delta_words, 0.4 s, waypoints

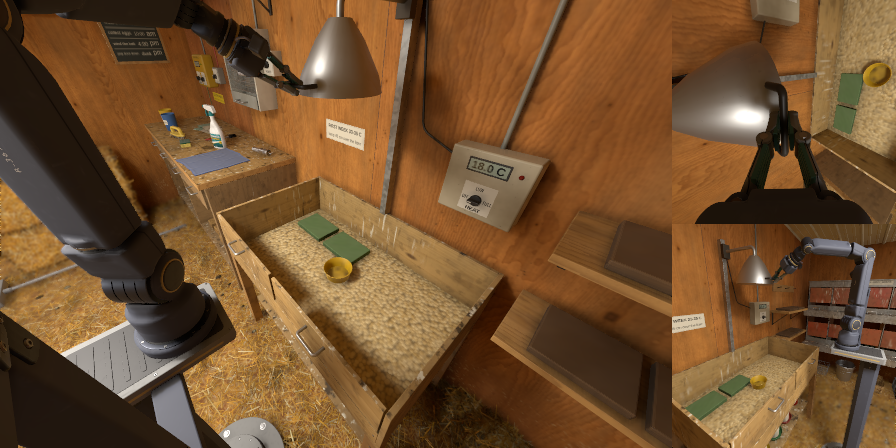R -98 70 633, 70 56 44, -43 82 -38, 9. Camera 814, 0 59 81, 100 0 0

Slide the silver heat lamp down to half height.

R down 66 tipaway 0 close 9
